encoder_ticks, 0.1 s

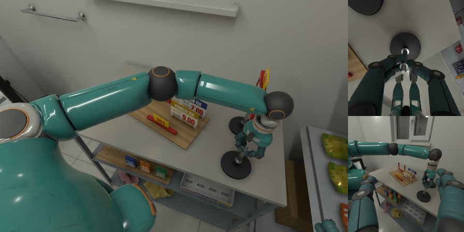R joints 9 53 33 137 124 -59 55, 321 -196 1171, 33 94 -7, 94 -33 8, 126, tips 0 -75 146, 12 74 147, -12 74 147. L joints 101 21 -76 55 -89 88 -40, 563 -13 943, 1 1 -100, -7 -100 -1, 3, tips 0 10 144, 12 -9 145, -12 -12 146. Torso joints 470. Base. Camera 176 -114 1487, 38 53 -76, 82 -57 1
2148,2649,2422,3608,3460,1372,2676,126,0,-75,146,12,74,147,-12,74,147,3200,2288,1187,2671,1034,3055,1595,3,0,10,144,12,-9,145,-12,-12,146,470,0,0,2048

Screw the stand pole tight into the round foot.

2148,2650,2423,3609,3461,1372,2676,126,0,-75,146,12,74,147,-12,74,147,3198,2293,1185,2686,1033,3055,1291,0,0,-8,135,12,3,140,-12,4,139,470,0,0,2048
